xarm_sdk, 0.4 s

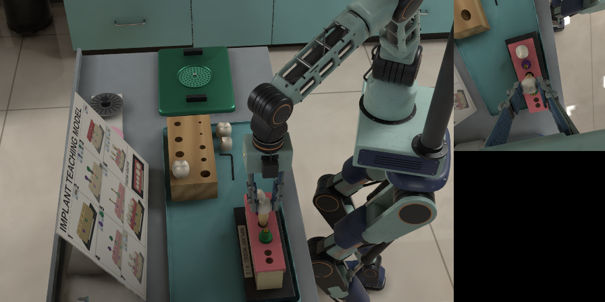R 285 449 171, 0 1 -100, -95 -31 -1, 34. Camera 155 1427 1318, 15 -69 -71, -98 -21 0
arm.set_servo_cartesian([285.1, 448.5, 170.7, -179.7, 0.4, -72.0])
arm.set_gripper_position(208)

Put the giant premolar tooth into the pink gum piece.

arm.set_servo_cartesian([285.0, 448.7, 136.5, -179.6, 0.4, -72.0])
arm.set_gripper_position(151)
